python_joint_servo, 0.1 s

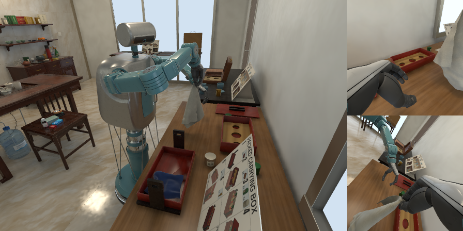R joints 112 31 -79 105 100 -67 9, 452 -14 346, 0 1 -100, 38 93 1, 0, tips 13 39 125, 21 46 124, 5 48 125. L joints 76 74 -86 126 64 -31 62, 448 184 148, -9 -56 -82, -99 15 0, 45, tips 15 -17 124, 21 -77 125, 4 -77 125. Torso joints 280. Base. Camera 592 -1000 664, -24 85 -47, 96 26 -3
right.servo_j([1.951, 0.543, -1.384, 1.826, 1.750, -1.166, 0.164])
right.gripper.move(0.000)
right.move_thumb(0.013, 0.039, 0.125)
right.move_index(0.021, 0.046, 0.124)
right.move_middle(0.005, 0.048, 0.125)
left.servo_j([1.326, 1.289, -1.494, 2.192, 1.125, -0.548, 1.088])
left.gripper.move(0.045)
left.move_thumb(0.015, -0.017, 0.124)
left.move_index(0.021, -0.077, 0.125)
left.move_middle(0.004, -0.077, 0.125)
torso.move(0.280)
base.move(0.000, 0.000, 0.000)

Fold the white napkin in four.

right.servo_j([1.898, 0.511, -1.318, 1.727, 1.886, -1.234, -0.146])
right.move_thumb(0.018, 0.062, 0.116)
right.move_index(0.019, 0.034, 0.118)
right.move_middle(0.005, 0.041, 0.121)
left.servo_j([1.297, 1.289, -1.501, 2.171, 1.129, -0.489, 1.086])
left.gripper.move(0.046)
left.move_thumb(0.015, -0.016, 0.124)
